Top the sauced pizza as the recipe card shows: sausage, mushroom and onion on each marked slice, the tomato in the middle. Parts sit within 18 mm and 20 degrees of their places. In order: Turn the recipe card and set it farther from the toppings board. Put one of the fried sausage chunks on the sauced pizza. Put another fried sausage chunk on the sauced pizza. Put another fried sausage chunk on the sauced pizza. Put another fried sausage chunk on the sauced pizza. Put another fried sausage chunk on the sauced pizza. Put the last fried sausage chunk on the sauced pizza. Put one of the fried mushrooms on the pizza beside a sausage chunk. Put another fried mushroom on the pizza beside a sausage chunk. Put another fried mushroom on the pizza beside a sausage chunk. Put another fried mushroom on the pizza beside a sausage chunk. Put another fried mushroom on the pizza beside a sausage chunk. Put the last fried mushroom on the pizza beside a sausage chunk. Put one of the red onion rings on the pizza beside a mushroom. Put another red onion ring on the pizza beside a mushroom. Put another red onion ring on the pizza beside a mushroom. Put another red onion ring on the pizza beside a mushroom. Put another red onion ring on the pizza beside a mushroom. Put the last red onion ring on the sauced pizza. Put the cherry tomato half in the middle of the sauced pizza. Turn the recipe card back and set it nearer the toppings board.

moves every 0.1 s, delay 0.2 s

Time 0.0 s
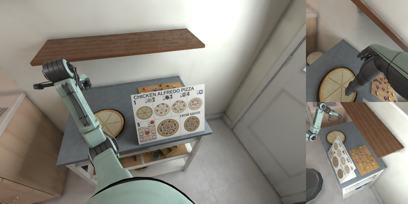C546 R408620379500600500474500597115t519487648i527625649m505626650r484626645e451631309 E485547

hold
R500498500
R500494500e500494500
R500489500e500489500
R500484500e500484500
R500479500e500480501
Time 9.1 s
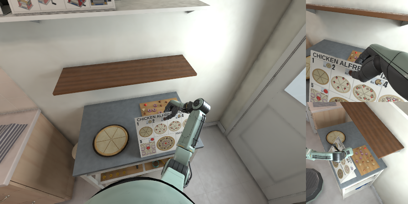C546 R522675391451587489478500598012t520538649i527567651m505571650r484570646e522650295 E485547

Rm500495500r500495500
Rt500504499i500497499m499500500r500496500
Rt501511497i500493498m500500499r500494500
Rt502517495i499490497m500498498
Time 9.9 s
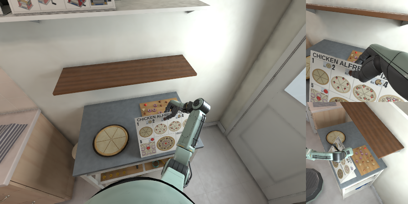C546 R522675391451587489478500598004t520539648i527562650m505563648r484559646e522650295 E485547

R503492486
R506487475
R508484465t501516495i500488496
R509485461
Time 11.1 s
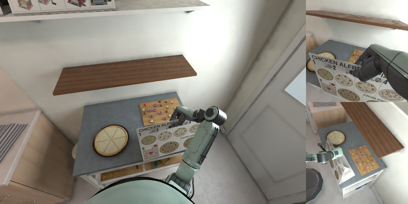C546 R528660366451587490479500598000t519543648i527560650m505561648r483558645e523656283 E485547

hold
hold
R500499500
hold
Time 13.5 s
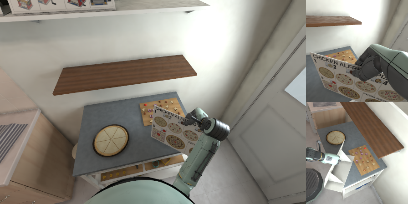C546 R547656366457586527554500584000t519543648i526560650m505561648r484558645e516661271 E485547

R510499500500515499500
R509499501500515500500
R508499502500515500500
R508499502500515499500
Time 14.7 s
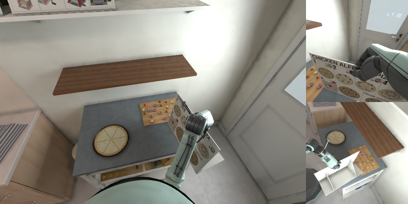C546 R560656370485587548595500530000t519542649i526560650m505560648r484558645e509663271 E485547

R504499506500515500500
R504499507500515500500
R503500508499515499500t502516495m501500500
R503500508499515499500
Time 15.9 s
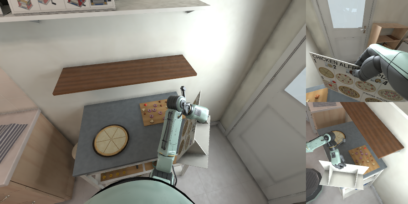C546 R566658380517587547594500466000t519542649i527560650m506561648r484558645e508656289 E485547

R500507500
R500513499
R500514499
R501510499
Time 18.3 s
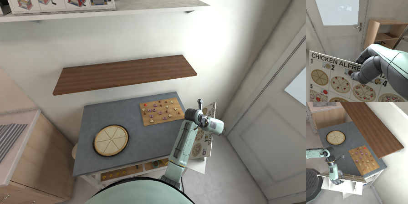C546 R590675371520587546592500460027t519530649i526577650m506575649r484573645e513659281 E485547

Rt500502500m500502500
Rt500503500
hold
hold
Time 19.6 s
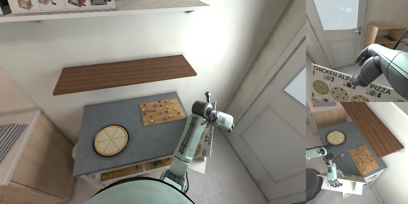C546 R595659369520587546592500460055t519519649i527593650m505593650r484594645e518656286 E485547

hold
R496500503500499500500
R491500507500498500500
R484500512500496500500
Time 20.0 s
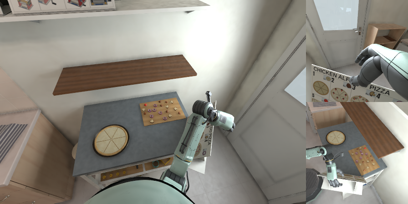C546 R595658368520587546592500460056t519519649i527593650m505594650r484594645e519655287 E485547

R478500517500495500500
R470500522500493500500
R463500525500491500500
R457500525500490500500
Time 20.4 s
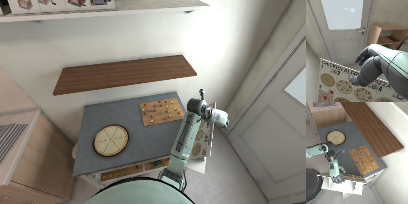C546 R587658375517587547594500466056t519519649i527593650m505594650r484594645e516655288 E485547

R454500525500490501500
R453501523499489501500
R453501522499489500500
R452500520500489500500
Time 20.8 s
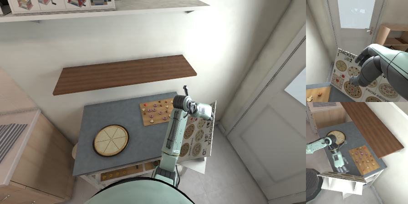C546 R567658386510587549598500481056t519519649i527593650m505594650r484594645e510656290 E485547

R451500517500488501500
R451501514499488501500
R450501513498488501500
R449501511498488500500
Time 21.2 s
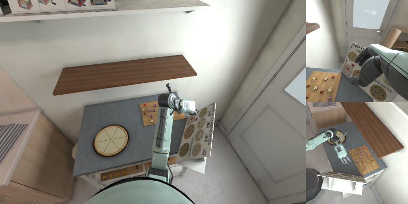C546 R545659394501588548600500498056t519519649i527593650m505594650r484594645e504656291 E485547

R449501509499487500500
R449501505499487501500
R448501503498487501500
R448502501498486500500
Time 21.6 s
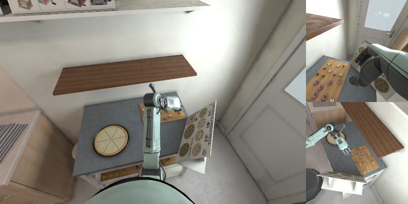C546 R522659399493589545599499517056t519519649i527593650m505594650r484594645e497656291 E485547

R448502498498485500500
R448502495497485500500
R449502493497485500500
R450501491497484499500
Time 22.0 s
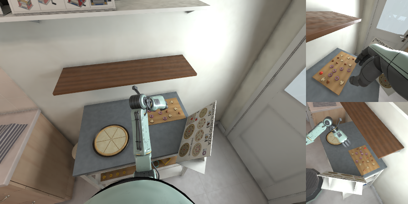C546 R499660398484590540593500537056t519519649i527593650m505594650r484594645e491657289 E485547

R450501488497484499500
R451502485497483499500
R453502483497483499500
R456502481497483498500
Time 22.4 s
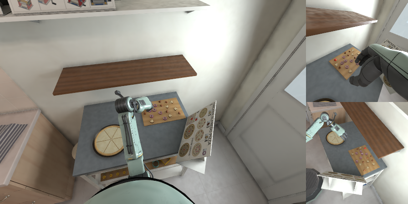C546 R476661393478592531581500558056t519519649i527593650m505594650r484594645e486658286 E485547

R459502479497482498500
R462502478497482498500
R465502477497483498500
R468502476497483498500
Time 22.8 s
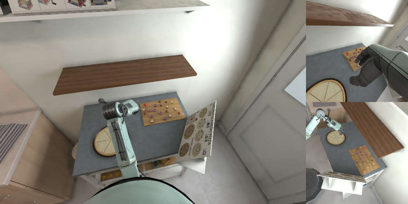C546 R456662384474594521563500578056t519519649i527593650m505594650r484594645e482659282 E485547

R471501476497483497500
R474501475498483497500
R477501474498483497500
R479501474498483497500
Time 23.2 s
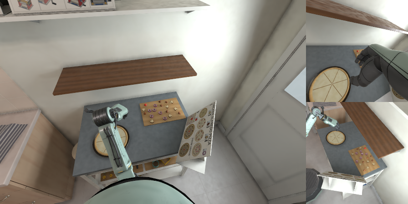C546 R444663374475596512544501590056t519519649i527593650m505594650r484594645e480660278 E485547

R481500475498483497500
R484500475498483497500
R486499475499483497500
R488499475499483497500
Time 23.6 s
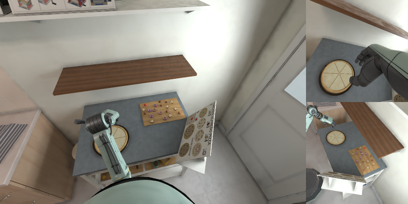C546 R433663361479598502516501599056t519519649i527593650m505594650r484594645e480662273 E485547

R490500474499483496500
R492499475500483496500
R493499476500483497500
R495499476501483497500
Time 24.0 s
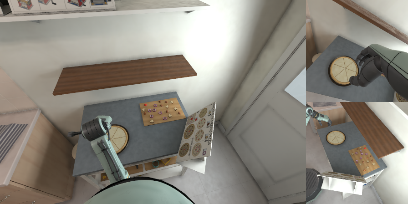C546 R428663349485599497490501599056t519519649i527593650m505594650r484594645e481663269 E485547

R497498477501483496500
R498497478501483496500
R499498478501483497500
R501498479502484497500
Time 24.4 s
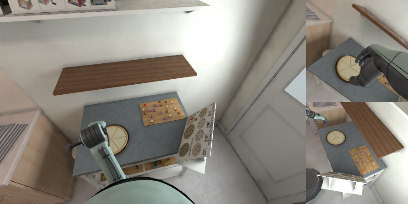C546 R427662339492600496464501593056t519519649i527593650m505594650r484594645e483664264 E485547

R502498481502485497500
R502498484501487497500
R502498488501490498500
R501499492501493499500
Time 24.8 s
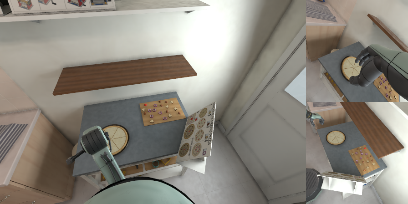C546 R427661330498600499443500582056t519519649i527593650m505594650r484594645e486665261 E485547

R501499495501496499500
hold
hold
hold
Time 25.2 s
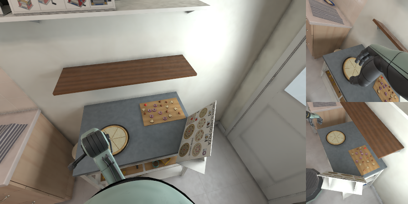C546 R428660327500600501435499576056t519519649i527593650m505594650r484594645e487665259 E485547

R500500500
Rt500496501i499505501m500495498r500499500
Rt500487502i497515502m501476485r500483493
Rt500481501i494525500m501466467r501460472
Rt500474498i493523497m502468451r502458449
Rt500480497i497514497m501483462r500475447
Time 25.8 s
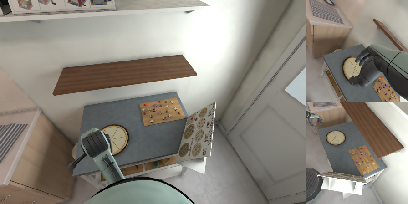C546 R428660327500600500435500576060t519514650i526600652m505584645r484589644e487665259 E485547

Ri497507497m501494479r501495466
Rr502499488
Rm500500494r501500495
hold
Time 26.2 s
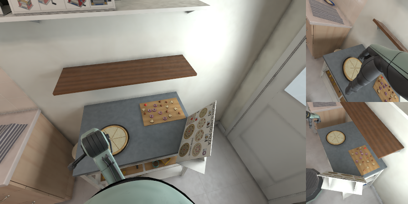C546 R428660327500600500435500576081t519488648i521622650m508553596r486548585e487665259 E485547

B500500494
B500500483
B500500471
R501500501 B500500461
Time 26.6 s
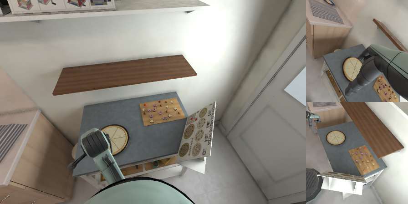C546 R428660327500600500435500576081t519487647i520620650m507553590r487548580e487665259 E485547

R502500501 B500500452
B500500445
B500500441
B500500440
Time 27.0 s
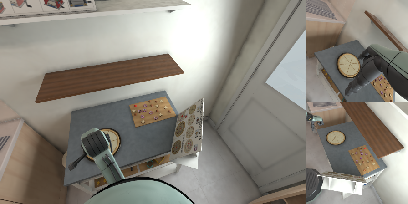C546 R428661327500600500435500576081t519487647i520620650m507553590r487548580e487665259 E485547

B500500442
B500500445
B500500451
B500500458
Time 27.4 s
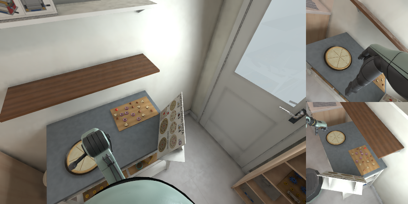C546 R428661327500600500435500576081t519487647i520620650m507553590r487548580e487665259 E485547

B500500468
B500500480
R499500499 B501500492
B507500498
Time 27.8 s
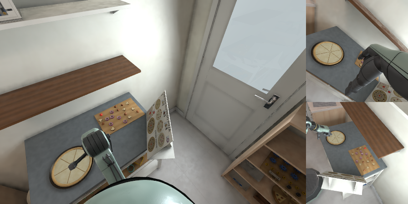C546 R428661327500600500435500576081t519487647i520620650m507553590r487548580e487665259 E485547

B518500500
B531500500
B542500500
B548500499
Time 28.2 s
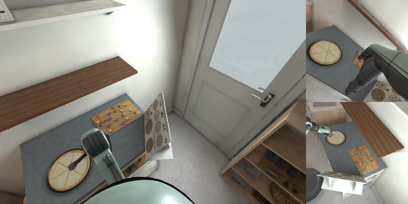C546 R428660327500600501435499576081t519487647i520620650m507553590r487548580e487665261 E485547

B550500499
B548500499
B541500499
B530500499
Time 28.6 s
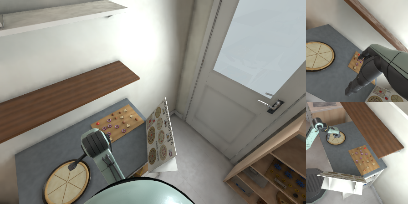C547 R428661326500600500435500576081t519487647i520620650m507553590r487548580e487665258 E485547

B518500500
hold
hold
hold
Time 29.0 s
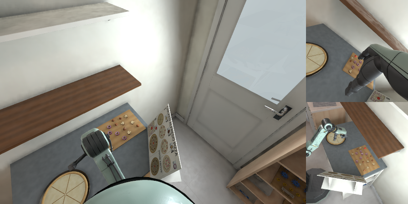C547 R428661326500600500435500576081t519487647i520620650m507553590r487548580e487665258 E485547

hold
hold
hold
R500503500
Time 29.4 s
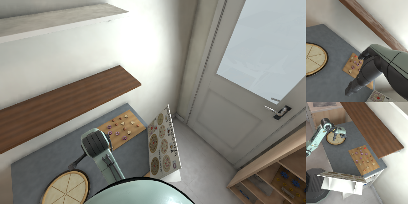C546 R428660327500600500435500576081t519487647i520620650m507553590r487548580e487665260 E485547

R500507498e500508500
R501513499e499516501
R500519501e499520501
R499524501e501521498
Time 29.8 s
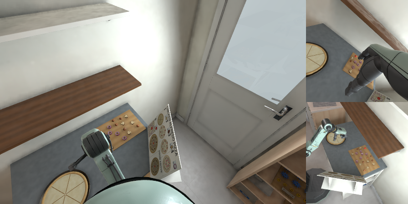C546 R428661327500600500435500576081t519487647i520620650m507553590r487548580e487665259 E485547

R500527500e503522496
R501523500e501521498
R500519500e500520500
R500519500e500519500
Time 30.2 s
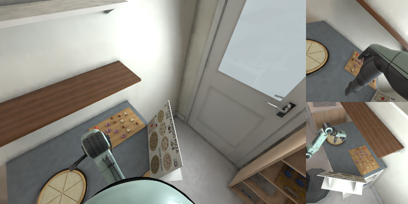C546 R428662326500600500435500576081t519487647i520620650m507553590r487548580e488665257 E485547

R500520500e500520499
R500519500e499520501
R500519500e499520501
R500519500e500520501
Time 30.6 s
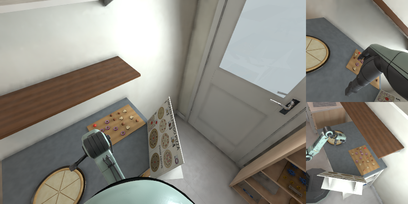C546 R428662327500600500435500576081t519487647i520620650m507553590r487548580e488665257 E485547

R500521500e500520499
R500520500e500520500
R500519500e499520501
R500520500e500520500
